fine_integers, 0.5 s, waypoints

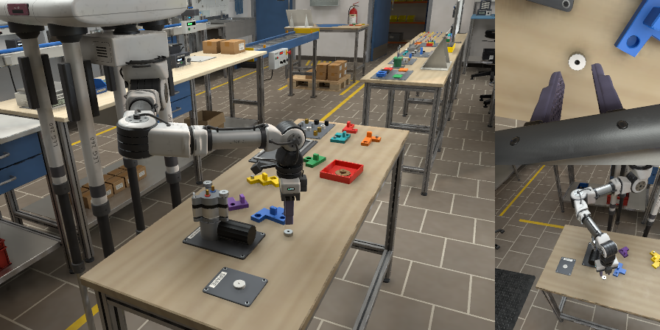R 741 31 62, -1 0 -100, -64 77 1, 33. Base. Camera 1315 -788 628, -60 70 -39, 76 64 -4
74051,3144,6230,10646,-29426,-18,3342,0,0,0

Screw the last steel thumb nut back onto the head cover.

73994,3193,2002,10636,-29461,-17,3342,-3,-13,0
